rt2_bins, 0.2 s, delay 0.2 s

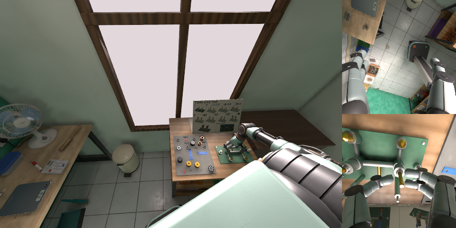R 295 -603 81, 1 6 -100, 23 97 6, 20, tips 0 -19 129, 12 18 131, -12 18 130. L 389 452 521, 1 -1 -100, 0 -100 1, 126, tips 0 75 145, 12 -74 147, -12 -74 147. Base. Head -26 46. Camera 125 -35 862, 63 -30 -72, -43 -90 0

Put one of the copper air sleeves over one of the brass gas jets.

0 139 135 140 127 128 124 187 128 128 128 128 128 128 128 128 128 128 128 128 128 128 128 0 128 128 128 128 128 128 128 128 128 128 128 128 128 128
